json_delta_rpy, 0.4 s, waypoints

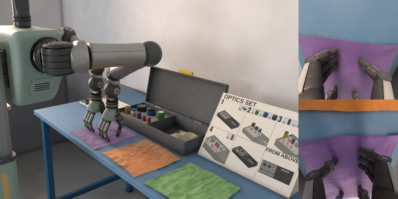R 407 -76 18, -3 0 -100, -100 5 3, 51, tips 0 -35 145, 23 33 147, 0 34 146, -23 34 147. L 417 67 18, -2 0 -100, 100 -5 -2, 51, tips 0 35 144, 23 -34 147, 0 -34 147, -23 -34 147. Base. Camera -431 -1202 647, 66 69 -30, 72 -69 2

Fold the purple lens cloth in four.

{"right": {"position": {"x": -0.4, "y": -0.4, "z": -3.3}, "rotation": {"roll": 0.0, "pitch": 0.6, "yaw": 0.1}, "grip": 0.36, "thumb": {"thumb_x": 0.0, "thumb_y": 1.5, "thumb_z": 0.1}, "index": {"index_x": 0.0, "index_y": -2.0, "index_z": 0.0}, "middle": {"middle_x": 0.0, "middle_y": -1.8, "middle_z": 0.0}, "ring": {"ring_x": 0.0, "ring_y": -2.0, "ring_z": 0.0}}, "left": {"position": {"x": -0.9, "y": 0.6, "z": -3.9}, "rotation": {"roll": 0.1, "pitch": 0.8, "yaw": -0.1}, "grip": 0.26, "thumb": {"thumb_x": 0.0, "thumb_y": -12.6, "thumb_z": -1.9}, "index": {"index_x": 0.0, "index_y": 6.9, "index_z": -1.0}, "middle": {"middle_x": 0.0, "middle_y": 8.0, "middle_z": -1.0}, "ring": {"ring_x": 0.0, "ring_y": 8.0, "ring_z": -1.0}}, "base": {"forward": 0.1, "left": 0.0, "turn_left": 0.0}}
